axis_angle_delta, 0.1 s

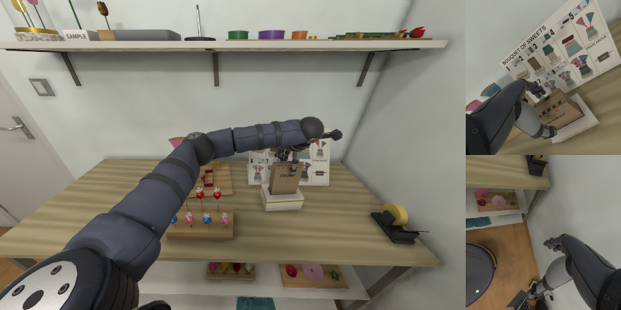R 331 -380 166, -41 11 -91, 88 -24 -42, 96, tips 15 -12 123, 21 106 124, 4 106 125, -13 107 122, -28 104 102. L 666 154 206, 0 0 -100, -79 -62 0, 74, tips 15 -2 124, 24 -91 126, 6 -91 125, -10 -40 66, -22 -39 59. Base. Head 34 32. Camera 125 50 567, 70 48 -52, 56 -83 0

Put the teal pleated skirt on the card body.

right position: 0.0 0.0 0.0; thumb: 0.0 0.0 0.0
left position: -0.2 0.4 2.6; rotation: -0.08 -0.56 0.83 0.6; gripper: 7.4; thumb: 0.0 0.0 0.0; index: 0.0 0.0 0.0; middle: 0.0 0.0 0.0; ring: 0.0 0.0 0.0; little: 0.0 0.0 0.0
base: 0.0 0.0 0.0
head: -0.1 0.0
